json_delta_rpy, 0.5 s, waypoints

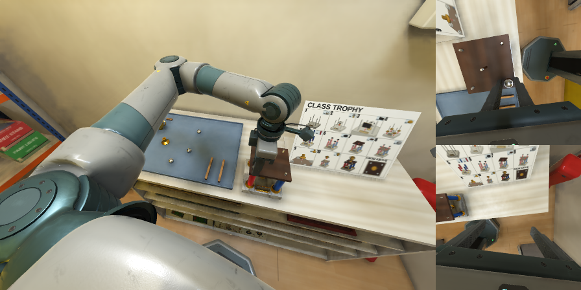R 527 -373 355, 0 0 -100, 0 -100 0, 128. L 433 46 166, 0 0 -100, -97 -26 0, 35. Head 28 49. Camera 125 35 605, 58 31 -75, 47 -88 0

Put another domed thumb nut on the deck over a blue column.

{"right": {"position": {"x": 0.0, "y": 0.2, "z": 0.1}, "rotation": {"roll": -0.1, "pitch": 0.0, "yaw": 0.0}}, "left": {"position": {"x": 0.6, "y": 3.9, "z": 37.3}, "rotation": {"roll": 0.1, "pitch": 0.1, "yaw": 1.8}}}
